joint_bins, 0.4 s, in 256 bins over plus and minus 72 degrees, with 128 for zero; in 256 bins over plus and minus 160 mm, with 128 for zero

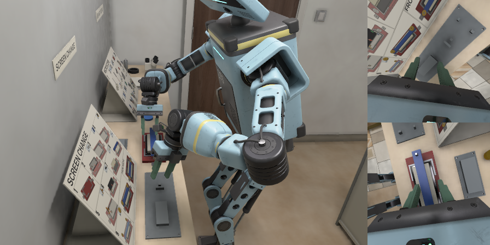R joints 62 31 -65 111 -118 75 -20, 399 -37 851, 2 45 -89, 100 -5 0, 45. L joints 66 70 -70 135 -131 80 0, 375 306 888, 31 5 -95, -87 -40 -30, 44. Torso joints 469. Base. Camera 437 1093 1518, -14 -87 -48, -99 13 6

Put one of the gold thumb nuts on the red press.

133 118 132 114 120 130 148 104 128 128 128 128 128 128 128 103 128 128 128 128
